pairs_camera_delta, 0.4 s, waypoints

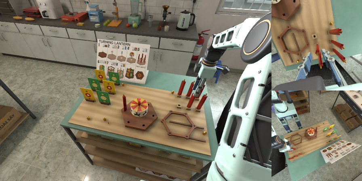R 344 -2 758, 0 70 71, 23 -69 69, 40. Base. Camera 720, 0 -71 -71

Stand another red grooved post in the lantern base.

position x=+0 y=+38 z=+38 rotation rx=+0.1 ry=+0.1 rz=+0.0 | base forward=+0 left=+0 turn_left=+0.0
